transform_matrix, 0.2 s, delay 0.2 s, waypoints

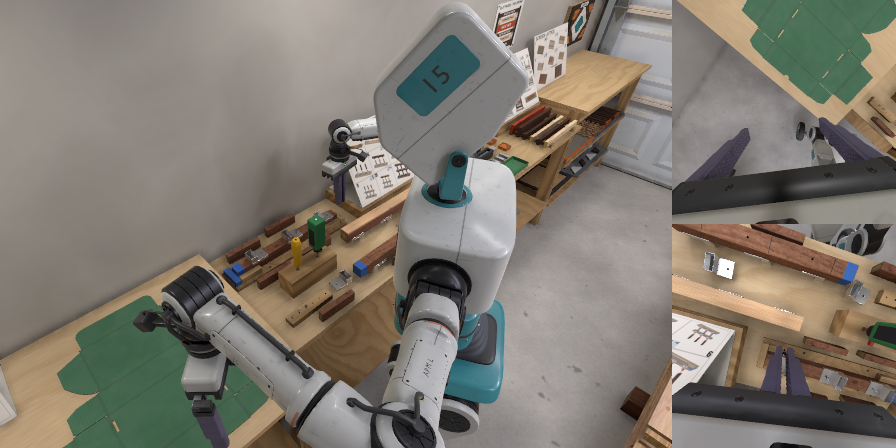R 423 -378 163, -1 1 -100, 35 94 0, 8. L 346 455 358, 0 0 -100, 33 -94 0, 128. Base. Camera 63 718 1020, 25 -72 -64, -95 -32 -1
right matrix: -0.938 0.347 -0.011 0.423 0.347 0.938 0.009 -0.378 0.013 0.004 -1.000 0.163; gripper: 0.008
left matrix: 0.943 0.334 0.003 0.346 0.334 -0.943 0.002 0.455 0.003 -0.001 -1.000 0.358; gripper: 0.128
base: 0.000 0.000 0.000

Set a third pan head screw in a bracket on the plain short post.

right matrix: -0.899 0.439 0.003 0.486 0.439 0.899 0.000 -0.410 -0.002 0.001 -1.000 0.133; gripper: 0.000
left matrix: 0.943 0.333 0.002 0.346 0.333 -0.943 0.003 0.455 0.003 -0.002 -1.000 0.359
